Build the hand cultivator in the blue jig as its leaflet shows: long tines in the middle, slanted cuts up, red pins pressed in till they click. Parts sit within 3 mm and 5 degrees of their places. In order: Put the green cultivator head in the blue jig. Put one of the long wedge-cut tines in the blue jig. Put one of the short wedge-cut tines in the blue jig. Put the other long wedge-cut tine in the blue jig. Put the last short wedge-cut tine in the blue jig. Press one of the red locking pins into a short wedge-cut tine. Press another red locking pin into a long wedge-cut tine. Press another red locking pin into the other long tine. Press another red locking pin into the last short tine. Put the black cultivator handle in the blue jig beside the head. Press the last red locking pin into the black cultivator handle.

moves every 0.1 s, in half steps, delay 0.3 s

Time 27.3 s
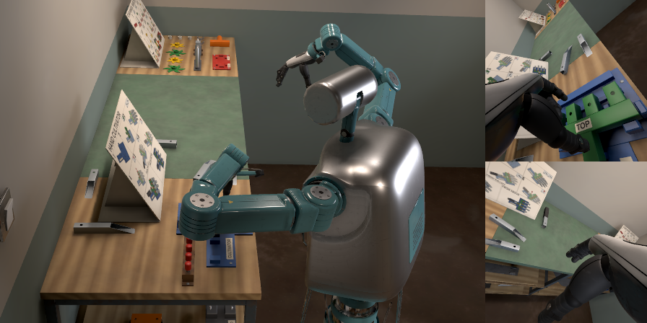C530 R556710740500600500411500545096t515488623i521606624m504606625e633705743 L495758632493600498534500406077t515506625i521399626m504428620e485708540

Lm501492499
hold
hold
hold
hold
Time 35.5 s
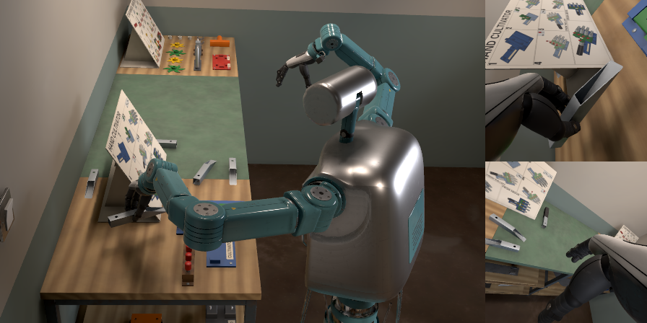C530 R556710740500600500411500545096t515488623i521606624m504606625e633706743 L438760616472595483554501416020t516471624i524436625m507436626e487709536

L593498589501456497500e485486630
L593500587501456497500e496490639
L591500588502456499500e509492640
L591500588502456499500e523500642
L593498587503458497500e537502642
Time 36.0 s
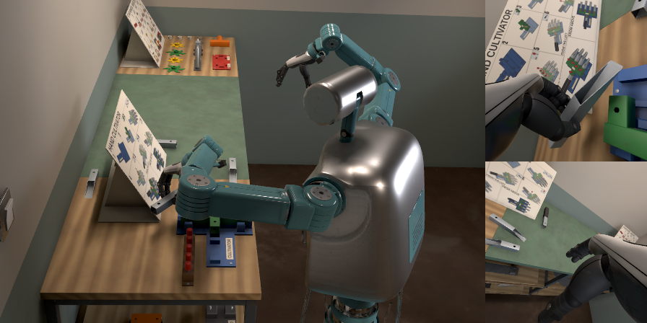C530 R556710740500600500411500545096t515488623i521606624m504606625e633706743 L463760639483595476583501444020t516471624i524436625m507436626e482705568

L591500588503458497500e555488638
L590502586502458499500e565502630
L577520567502464499500
L556548540501476497500
L529558516502486499500
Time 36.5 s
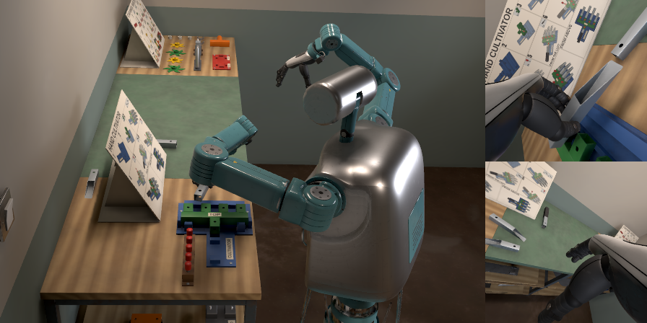C530 R555710740500600500411500545096t515488623i521606624m504606625e633705743 L488760661494596473598500481020t516471624i524436625m507436626e494704604

L511554501
L503536495
hold
hold
hold
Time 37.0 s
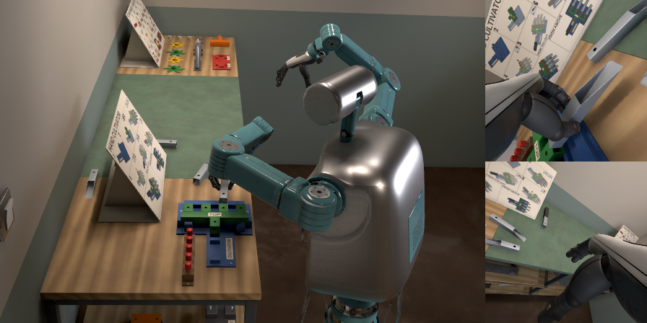C530 R556710740500600500411500545096t515488623i521606624m504606625e633706743 L499772668499596474600500497020t516471624i524436625m507436626e499714613

L501502496498502501500
L501506491
L501504491
L501500491499500503500
L504496494
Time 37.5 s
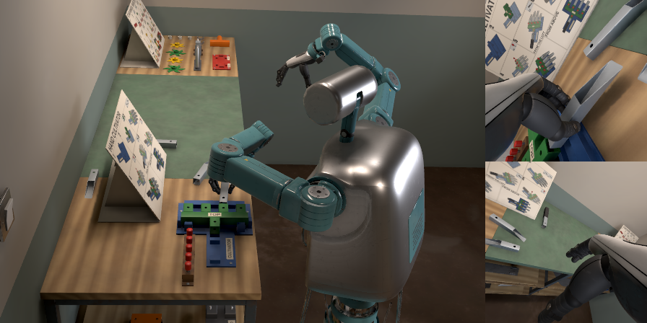C530 R556710740500600500411500545096t515488623i521606624m504606625e633706743 L499773667499596473600500496020t516471624i524436625m507436626e498714612

L505494496
L501498496497498499500
L496504493493494498500
L492510488487488500500
L490512484485486501500
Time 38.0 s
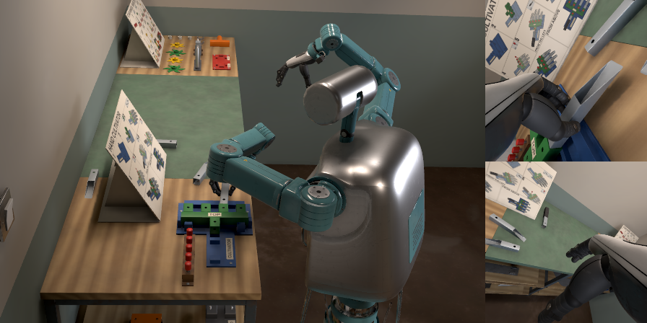C530 R556710740500600500411500545096t515488623i521606624m504606625e633706743 L499773666498596472600501496020t516470624i524436625m507436626e498714612

L494508487489490499500
hold
hold
hold
L502496499504504501500
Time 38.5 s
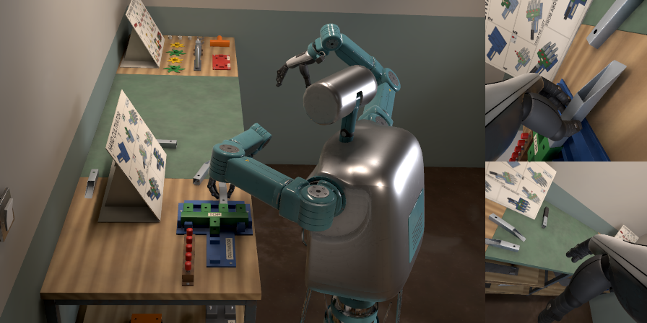C530 R556710740500600500411500545096t515488623i521606624m504606625e633706743 L498775664501594465600501504020t518471624i524436625m507436626e500716614

L504494507509510501500
L505492515511512501500t497483495m499510496
L504492520510510499500
L502494512506506500500
hold
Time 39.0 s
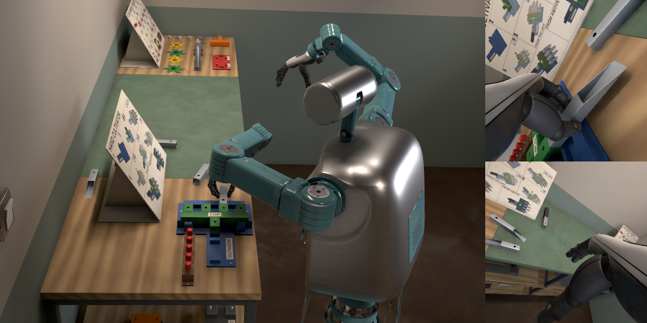C530 R555710740500600500411500545096t515488623i521606624m504606625e633706743 L498774666499595469600501499020t517470624i524436625m507436626e499715613

hold
hold
L501500496506494500500
L501500491513490500500
L501498489
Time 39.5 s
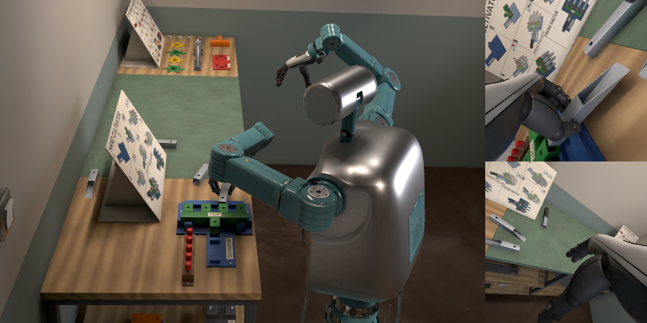C530 R556710740500600500411500545096t515488623i521606624m504606625e633706743 L498774667498596472600501496020t516471624i524436625m507436626e499715613

L501498489
L504496492500498500500
L505496496
L503498495496496501500
L497502492494494500500
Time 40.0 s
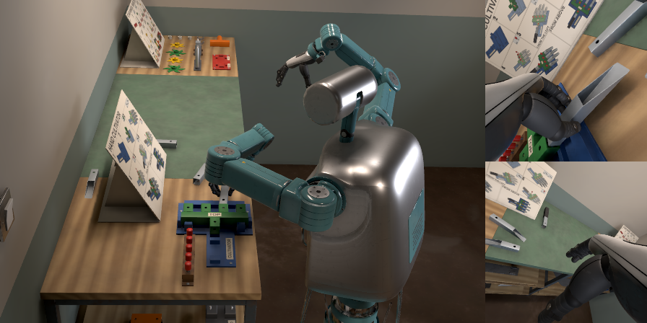C530 R556710740500600500411500545096t515488623i521606624m504606625e633706743 L499773665499597477600501501020t516471624i524436625m507436626e497715610

L492508490489490499500
L490512489487486498500
L493508492489490499500
hold
hold
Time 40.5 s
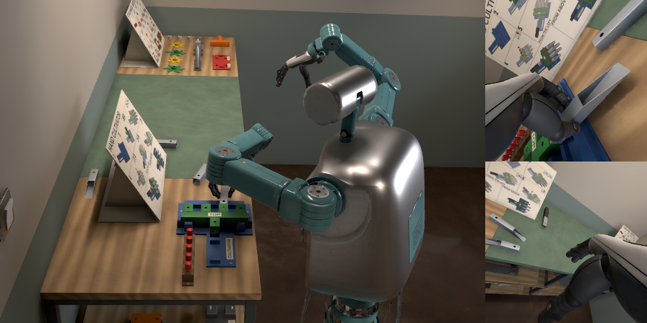C530 R556710740500600500411500545096t515488623i521606624m504606625e633706743 L498775663501596471600501508020t515471624i524437625m507436626e498716612

hold
L499500490
L500500481
L502498474
L501498472
L502500474
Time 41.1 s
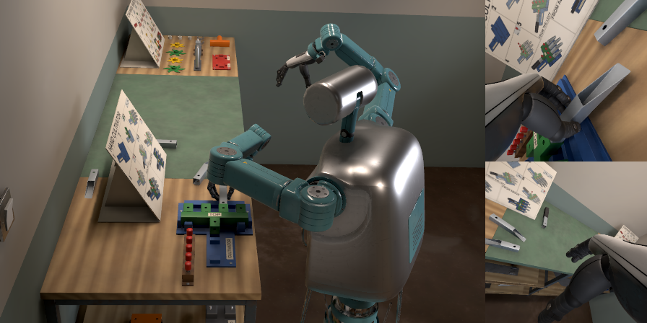C530 R556710740500600500411500545096t515488623i521606624m504606625e633706743 L497775661502595469600501510020t515471624i524437625m507436626e497717611

L501500477e489494485
L502500480e492486488
R500500500 L501500485500500500500e495484491
hold
hold
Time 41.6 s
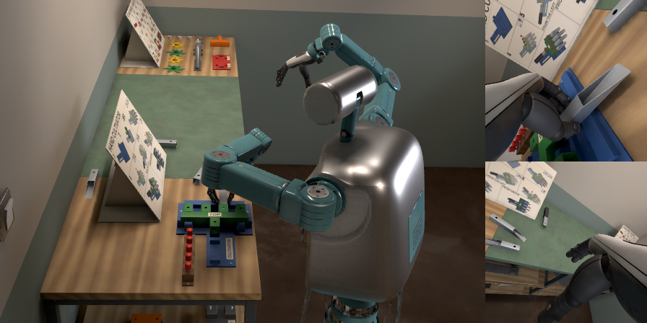C530 R556710740500600500411500545096t515488623i521606624m504606625e633706743 L498775654502595469599502510020t515471624i524437625m507436626e494716606

hold
hold
Lt500491498i500504499m499505498
L500500500t499500500i500501500m500501500e503488503
Lt500501500i500499500m500499500
L500498500t500501500i500498500m500498500
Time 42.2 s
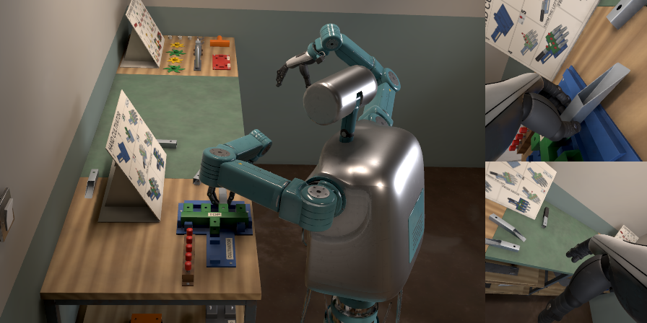C530 R556710740500600500411500545096t515488623i521606624m504606625e633706743 L498775653501595469599502510020t516471625i524437625m507436626e493714606

L500482500t500501500i500497500m500498500e503476503
L500460500t500502500i500497500m500497500e501464497
L503440501t499508499i500492500m500492499e505444496
L500430500t499511499i500489500m500489499e511428496
L500438500e513434496
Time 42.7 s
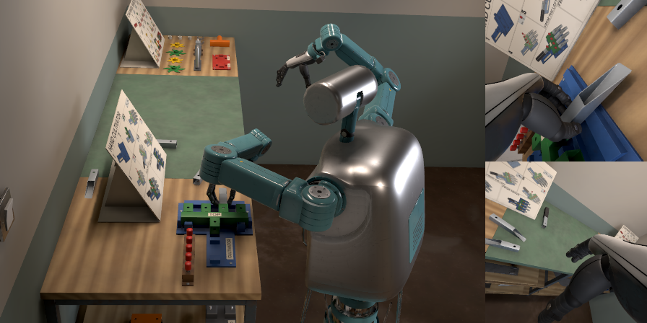C530 R555710740500600500411500545096t515488623i521606624m504606625e633706743 L498772653501595469599502510025t516474625i524434625m507433626e494709606

L500454500t500505500e511454496
L500476500e506478498
Le501492497
hold
hold
